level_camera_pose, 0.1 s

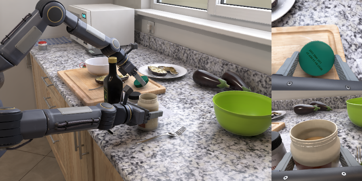R 59 465 1010, 71 21 68, 69 0 -72, 76. L 24 470 1363, 61 77 20, 31 0 -95, 73. Camera 528, 0 36 93, 100 -1 0
R515616502571521568569500428076 L506617591561577520531500405073

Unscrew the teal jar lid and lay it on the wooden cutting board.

R515616502571521568569500428066 L507621591561577520531500405069
